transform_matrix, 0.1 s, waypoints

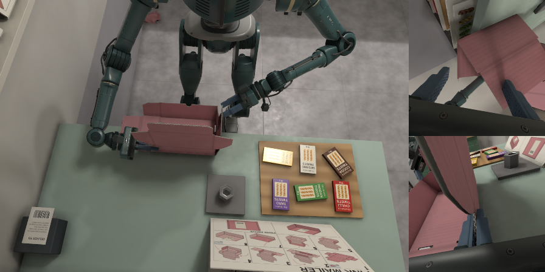R 523 -216 52, 1 96 -28, 100 -1 -1, 2. L 365 35 84, 40 -84 -38, 75 5 66, 89. Base. Camera 881 -19 1063, -38 -2 -93, -6 100 0
right matrix: 0.009 1.000 0.009 0.523 0.281 -0.011 0.960 -0.216 0.960 -0.006 -0.281 0.052; gripper: 0.002
left matrix: 0.536 0.746 0.395 0.365 0.543 0.054 -0.838 0.035 -0.646 0.664 -0.377 0.084; gripper: 0.089
base: 0.000 0.000 0.000

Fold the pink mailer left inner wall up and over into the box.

right matrix: 0.015 1.000 0.001 0.521 0.285 -0.005 0.959 -0.215 0.958 -0.014 -0.285 0.048; gripper: 0.000
left matrix: 0.516 0.751 0.411 0.366 0.545 0.082 -0.834 0.009 -0.660 0.655 -0.367 0.083
